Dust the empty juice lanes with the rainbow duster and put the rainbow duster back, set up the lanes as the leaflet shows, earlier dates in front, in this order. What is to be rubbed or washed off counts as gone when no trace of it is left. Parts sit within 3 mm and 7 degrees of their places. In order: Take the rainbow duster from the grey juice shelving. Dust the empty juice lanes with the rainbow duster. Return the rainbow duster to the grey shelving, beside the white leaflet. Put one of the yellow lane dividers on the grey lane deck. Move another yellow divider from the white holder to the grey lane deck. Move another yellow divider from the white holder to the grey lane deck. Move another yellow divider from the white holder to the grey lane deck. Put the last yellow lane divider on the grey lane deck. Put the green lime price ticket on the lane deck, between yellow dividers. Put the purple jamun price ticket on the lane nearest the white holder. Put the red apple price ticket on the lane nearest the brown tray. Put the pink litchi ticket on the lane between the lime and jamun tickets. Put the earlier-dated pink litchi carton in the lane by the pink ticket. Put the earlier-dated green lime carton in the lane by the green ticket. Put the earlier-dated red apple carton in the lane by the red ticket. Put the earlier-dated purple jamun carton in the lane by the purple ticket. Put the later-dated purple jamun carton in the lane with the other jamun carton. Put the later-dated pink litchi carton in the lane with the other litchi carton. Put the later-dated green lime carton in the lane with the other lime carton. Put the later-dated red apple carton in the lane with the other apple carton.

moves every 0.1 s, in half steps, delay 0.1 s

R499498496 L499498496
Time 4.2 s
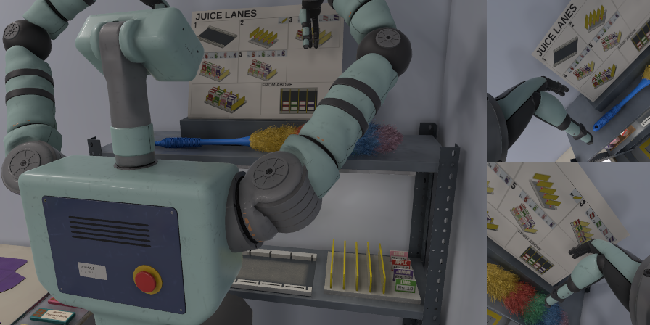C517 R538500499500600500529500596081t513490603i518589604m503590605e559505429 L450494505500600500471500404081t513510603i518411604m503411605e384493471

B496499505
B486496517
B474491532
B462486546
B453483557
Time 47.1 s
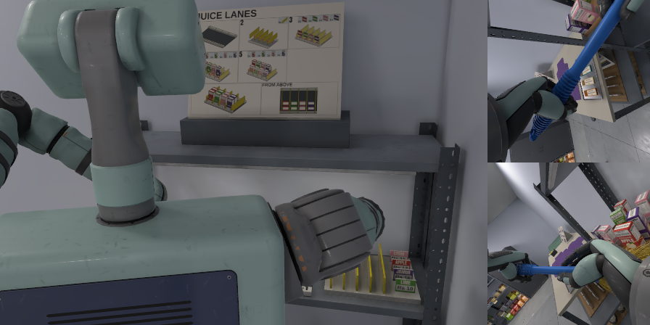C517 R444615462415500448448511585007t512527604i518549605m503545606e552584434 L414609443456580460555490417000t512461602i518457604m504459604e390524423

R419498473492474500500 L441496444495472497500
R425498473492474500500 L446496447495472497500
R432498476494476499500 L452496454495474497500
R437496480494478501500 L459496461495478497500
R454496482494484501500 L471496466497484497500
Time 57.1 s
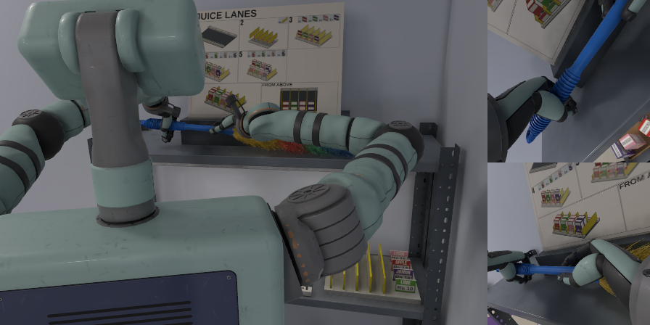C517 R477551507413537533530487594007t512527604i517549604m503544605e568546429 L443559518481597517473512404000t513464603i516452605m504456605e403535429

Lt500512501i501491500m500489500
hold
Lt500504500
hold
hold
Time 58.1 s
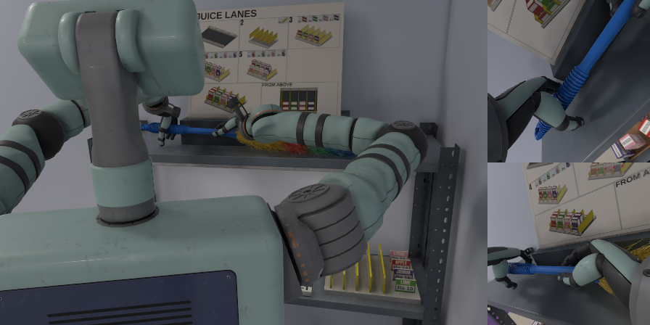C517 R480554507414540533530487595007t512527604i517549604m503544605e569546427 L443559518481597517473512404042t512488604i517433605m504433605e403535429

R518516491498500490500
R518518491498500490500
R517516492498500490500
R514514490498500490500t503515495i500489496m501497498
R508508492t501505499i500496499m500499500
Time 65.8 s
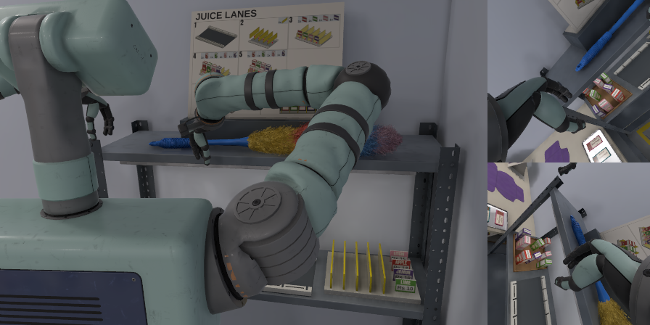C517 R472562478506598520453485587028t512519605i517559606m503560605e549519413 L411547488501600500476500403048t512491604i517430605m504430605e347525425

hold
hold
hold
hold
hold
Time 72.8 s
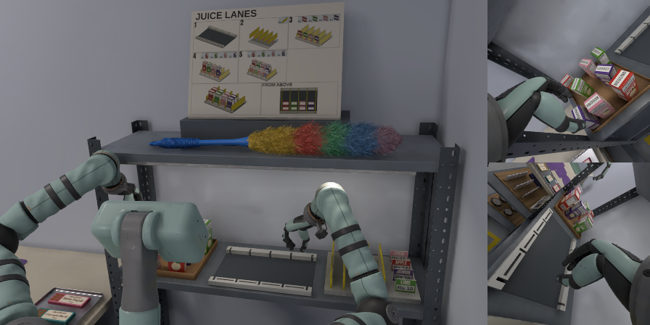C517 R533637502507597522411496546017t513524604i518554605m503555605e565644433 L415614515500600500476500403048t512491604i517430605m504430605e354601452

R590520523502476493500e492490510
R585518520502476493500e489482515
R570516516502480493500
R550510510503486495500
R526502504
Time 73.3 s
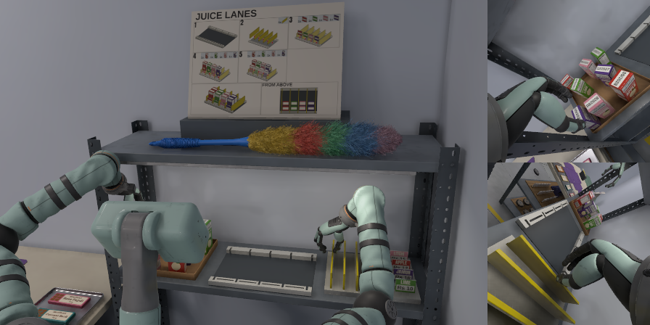C517 R556643508505597525403499526017t513524604i518554605m503555605e564641435 L415614515500600500476500403048t512491604i517430605m504430605e354601453

R506496499501498496500
hold
hold
R498496499500500500500
hold
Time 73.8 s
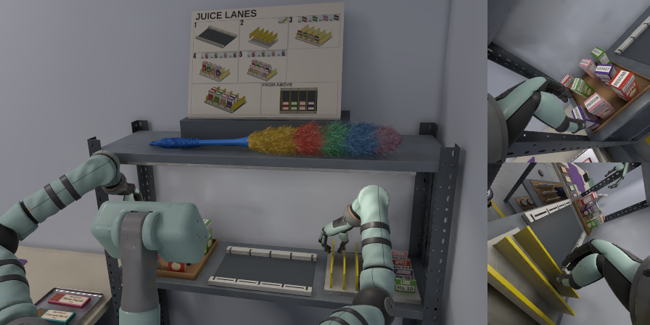C517 R558643508507596526403500524017t513524604i518554605m503555605e564639435 L415614515500600500476500403048t512491604i517430605m504430605e354601452

R497506497
R495520497
R494530499
R496532499498500500500
R495524497
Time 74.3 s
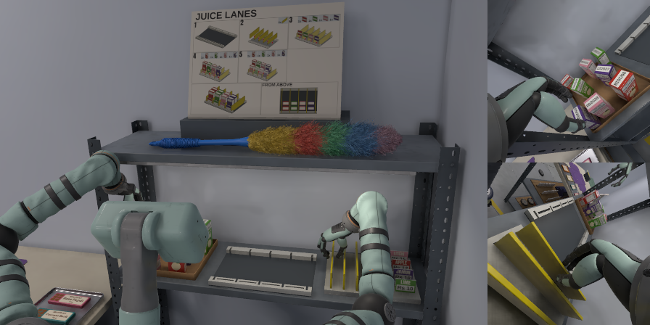C517 R557649509506596526403500523017t513524604i518554605m503555605e564643435 L415614515500600500476500403048t512491604i517430605m504430605e354601453

hold
hold
hold
R500496498t500505500i500496500m500495500
hold
Ri500495500
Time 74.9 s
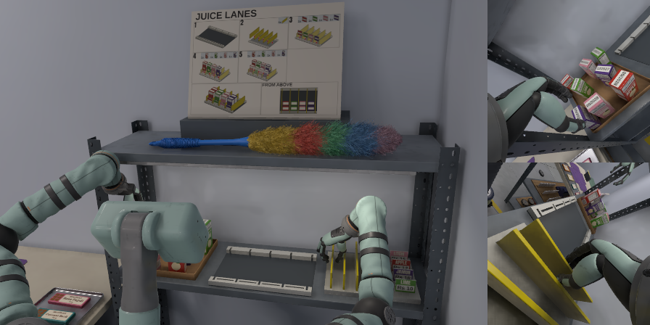C517 R557651509506597525403500524016t513525604i518554605m503554605e564645435 L415614515500600500476500403048t512491604i517430605m504430605e354601452

Rt500504500i500495500m500495500
Rt500504500i500495500m500495500
Rt500504500i500495500m500495500
Rt500504500i500495500m500495500
Rt500502499i500499499m500499499
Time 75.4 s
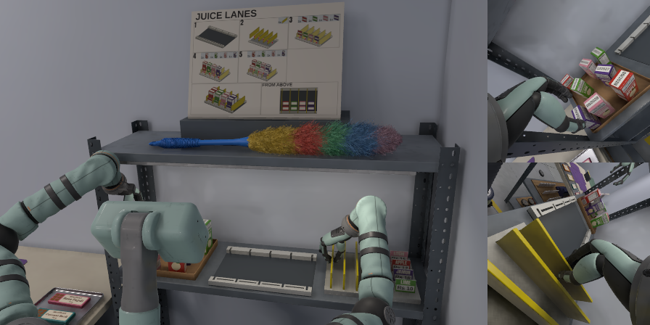C517 R557651509506597525403500523003t513531605i518547606m503546605e564645435 L415614515500600500476500403048t512491604i517430605m504430605e354601453

Rt500506498i500497498m500499499
Rt501511496i500495497m501498498
Rt501512496i499494498
Ri499493498m501496498
hold
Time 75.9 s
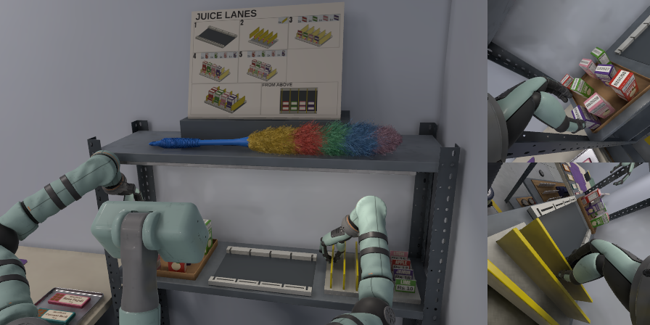C517 R557651509506597525403500523001t513532604i518546605m504546605e564645435 L415614515500600500476500403048t512491604i517430605m504430605e354601453

Rm500496498
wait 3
R497496497
hold
R498496499
hold
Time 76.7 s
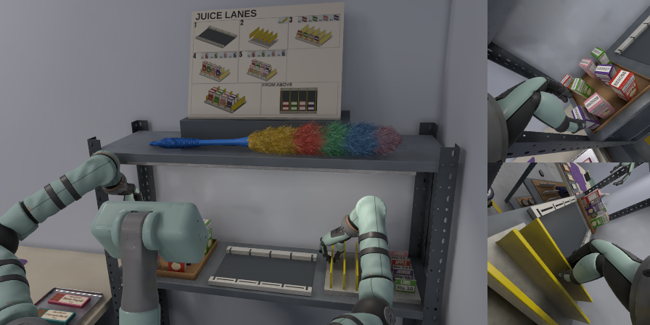C517 R557651509506597525403500524001t513532604i517545605m504546605e564645435 L415614515500600500476500403048t512491604i517430605m504430605e354601453

hold
R499478496 L497496478
R497462497 L495494456
R484462502 L493492446500498500500
R465468509500500498500 L490492443
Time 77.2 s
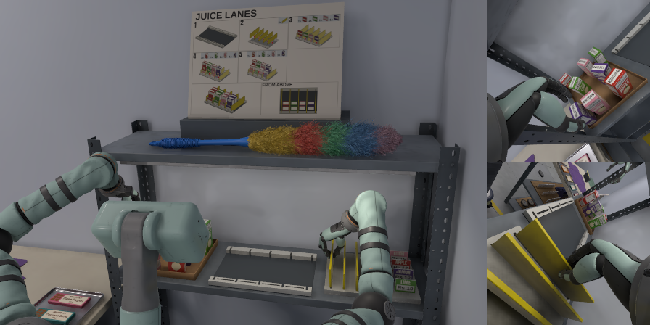C517 R556646509506597525403500523001t513532604i517545605m504546605e564642435 L414614509500600500476500403048t512491604i517430605m504430605e351601450

R444476516499500496500 L492494442
R429482522497500497500 L492494444
R416488525497500495500e452496539 L492494444
R403490524497498495500e444498541 L492492444
R396490521497498495500 L491492449
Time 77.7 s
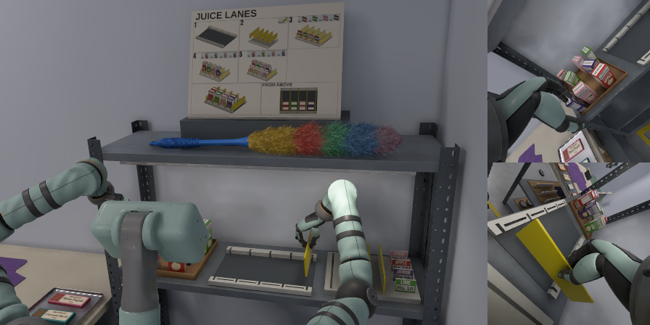C517 R538642515510597522403505523001t513532604i517545605m504546605e556639442 L413613494500600501477501403048t512491604i517430605m504430605e344598443

R398492521498498492500 L495494456
R400494519498498492500 L498496474
R399496515497500495500
R398496511497500495500
R397496509499500494500
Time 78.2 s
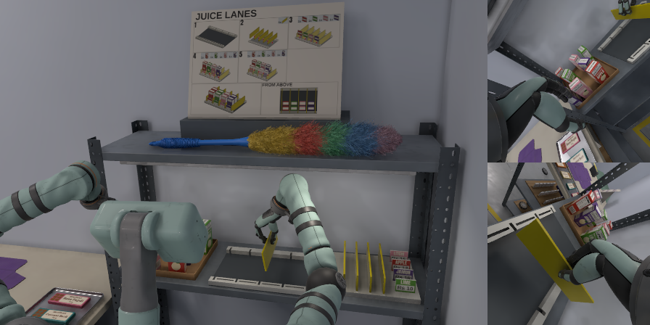C517 R509641521517597518403512522001t513532604i517545605m504546605e541636451 L411613487500600500477500403048t512491604i517430605m504430605e341597438

R396496505499500494500
R398496503499500494500e425490521
R403498501501500494500
R413502499501500496500
R439510496500500498500
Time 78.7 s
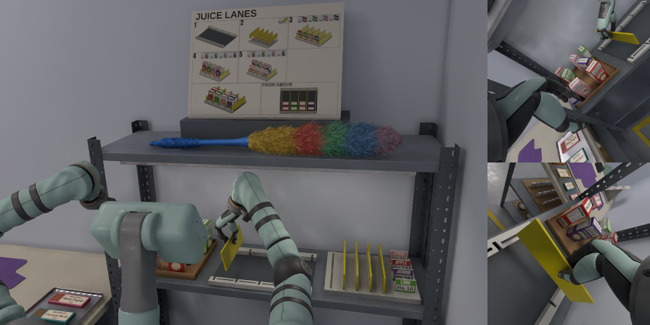C517 R481641523523596516404519521001t513532604i517545605m504546605e523632457 L411613487500600500477500403048t512491604i517430605m504430605e341597439

R468516496500500498500
R489508497
R499500496
hold
hold
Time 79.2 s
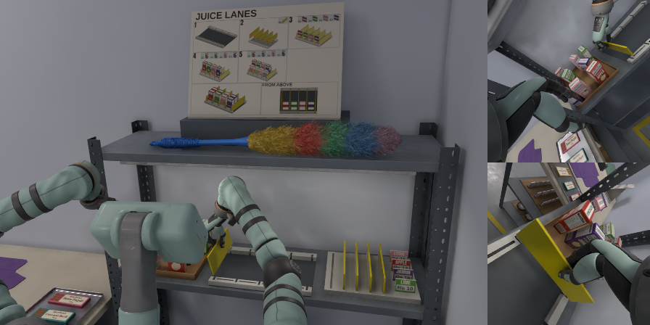C517 R474644523524596516405521521001t513532604i517545605m504546605e516632458 L411613487500600500477500403048t512491604i517430605m504430605e341597439

hold
hold
R503498497
R505498497
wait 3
R503500495499498502500
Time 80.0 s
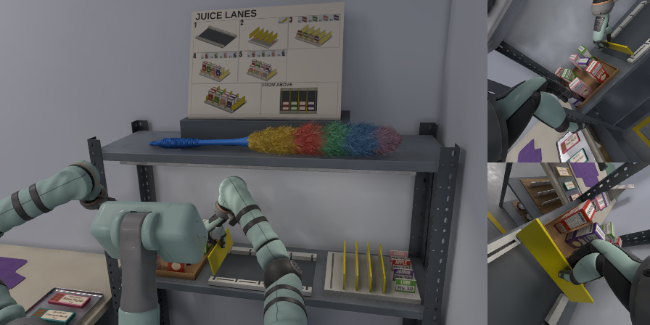C517 R475644523524596516404521521001t513532604i517545605m504546605e517632458 L411613487500600500477500403048t512491604i517430605m504430605e341597439

R505502495496498507500
R505504497494498510500
R505504497496496507500
R503502497497496505500
R499502496
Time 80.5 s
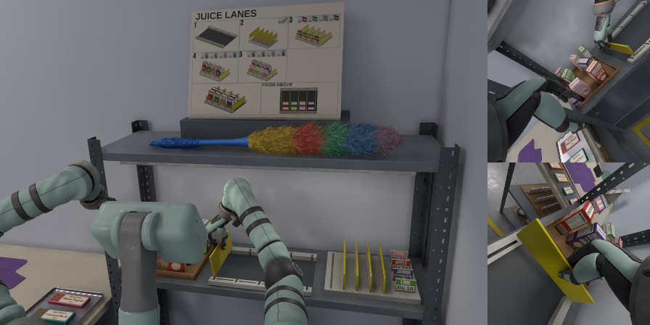C517 R475646523519597513403516518001t513532604i517545605m504546605e517634458 L411613487500600500477500403048t512491604i517430605m504430605e341597439

R497502497500498500500
R500502498500496502500
R507502496502498510500
R514504497503502520500t502510496i500493497m500497499
R516506498502504524500
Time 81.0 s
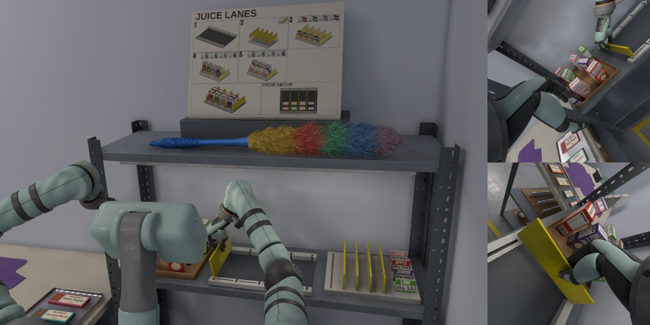C517 R475648523514598514402512516001t513532604i517546606m504546605e518635458 L411613487500600500477500403048t512491604i517430605m504430605e341597439

R516504498503504522500
R508502498503502514500
R500500498501502504500
R496500499500504498500
R496500499499504496500
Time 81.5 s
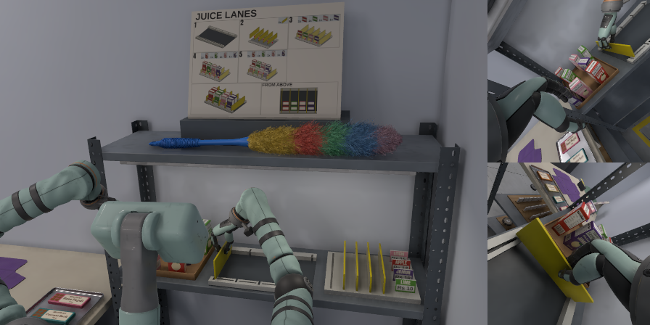C517 R477649523500599515402497519001t514532604i518545605m504546605e523642456 L411613487500600500477500403048t512491604i517430605m504430605e341597439

R498500499499504496500
R500500498501504498500
R501502496504502501500
R504502493507500504500
R506502490510498506500
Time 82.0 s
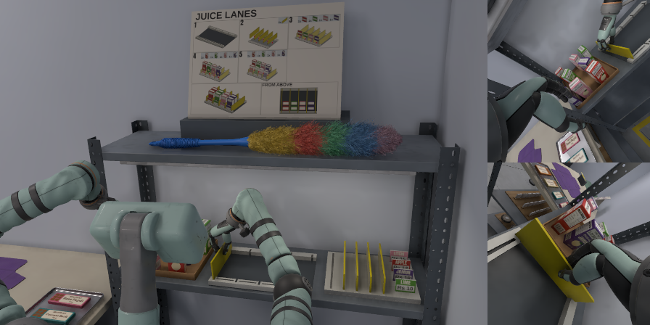C517 R476650523503599516403499522001t514532604i518545605m504546605e523643456 L411613487500600500477500403048t512491604i517430605m504430605e341597439

R506502490509498504500
R504500493505498503500
hold
hold
hold
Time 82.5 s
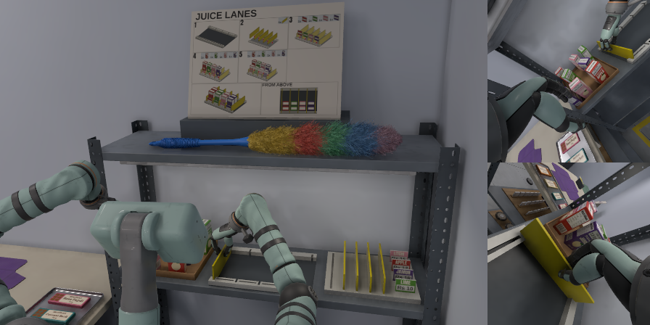C517 R476651523499597522402494521001t514532604i518545605m504546605e526647454 L411613487500600500477500403048t512491604i517430605m504430605e341597439

hold
Rt500505499i499496499m500498500
Rt500499500i500499500m500499500
Ri500501500m500501500
Rt500499500i500502500m500502500
Rt500499500i500503500m500503500
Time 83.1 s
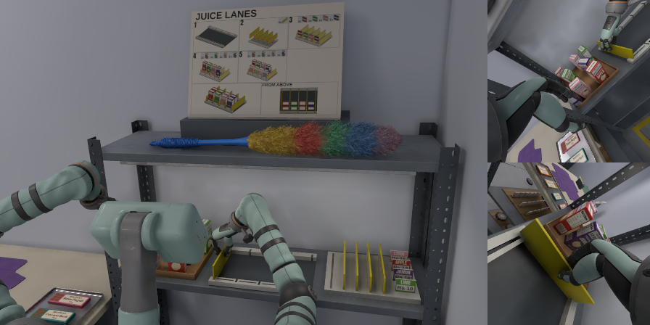C517 R476651522499598522402494521003t513530604i518546606m504546605e526647454 L411613487500600500477500403048t512491604i517430605m504430605e341597439

Rt500498500i500503500m500504500
Rt500494500i500506500m500507500
Rt500495500
Rm500504500
Ri500502500
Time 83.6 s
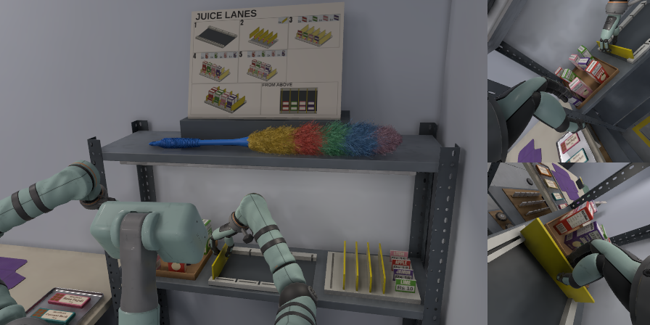C517 R476651522499598522402494521015t513526604i518553606m503554606e526647454 L411613487500600500477500403048t512491604i517430605m504430605e341597439

hold
hold
R501486498
R501466498
R507458496
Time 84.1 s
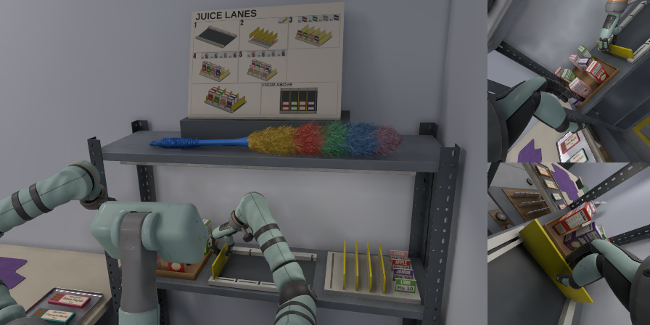C517 R476649523499598522402494521016t513525604i518554606m503554605e526647455 L411613487500600500477500403048t512491604i517430605m504430605e341597439

R516466496
R526472496
R540480494
R554484495
R573488494
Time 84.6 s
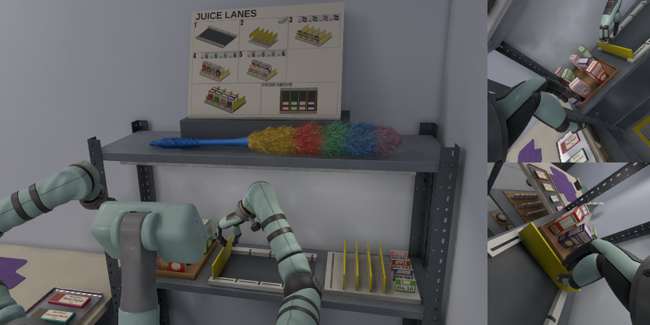C517 R483642522499598522402494521016t513525604i518554606m503554605e529641455 L411613487500600500477500403048t512491604i517430605m504430605e341597439

R588492491501500498500
R596496489
R600498488500500498500e541500484
R602500487499500496500e539498482
R601498483e542494479
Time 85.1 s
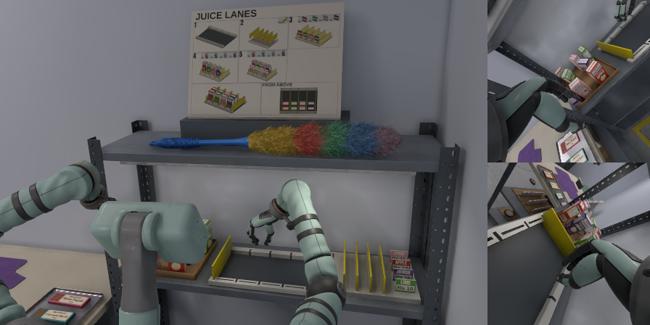C517 R509641520500597523402496520016t513525604i518554606m503554605e541641451 L411613487500600500477500403048t512491604i517430605m504430605e341597439

R600498481501502498500e542494477
R602500479501502498500e540494478
R601502475499502496500
R599502474499502496500
R596500472501502498500
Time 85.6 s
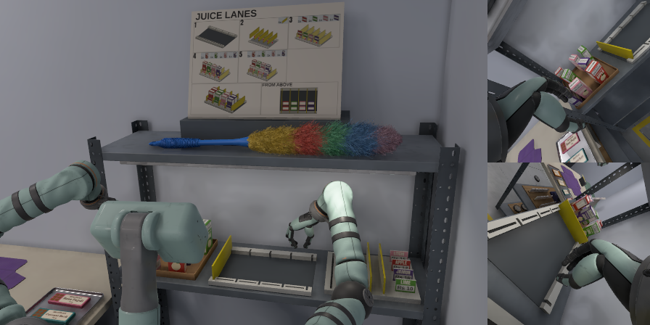C517 R538642515503597523402498522016t513525604i518554606m503554605e554640443 L412613487500600500477500403048t512491604i517430605m504430605e341597438

R594500471501502498500
R589500470501502496500
R577500471501502496500
R562498475
R541498484
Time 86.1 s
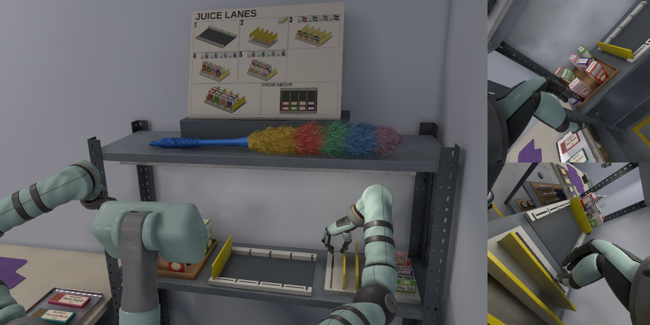C517 R562643508505597525403499523016t513525604i518554606m503554605e564637435 L412613486500600500477500403048t512491604i517430605m504430605e341597438

R517498492
R501496496
hold
hold
hold
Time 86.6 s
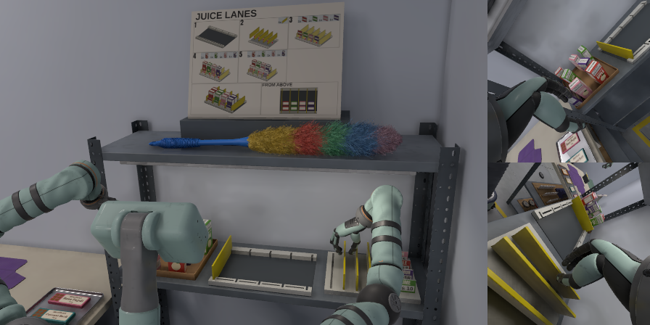C517 R566643506506597525403500523016t513525604i518554606m503554605e566636434 L412613487500600500477500403048t512491604i517430605m504430605e341597439

hold
R496496499
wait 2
R497496497
hold
R499500496
R499512496502500500500
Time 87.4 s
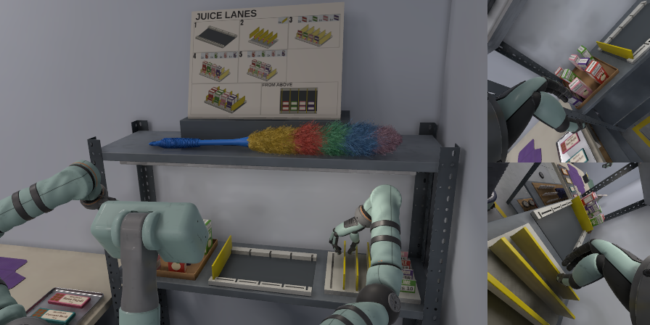C517 R565643507506597525403500523016t513525604i518554606m503554605e566636434 L412613487500600500477500403048t512491604i517430605m504430605e341597439

R499526496
R499530496e492530502
R500528498
R498516499500502498500
hold
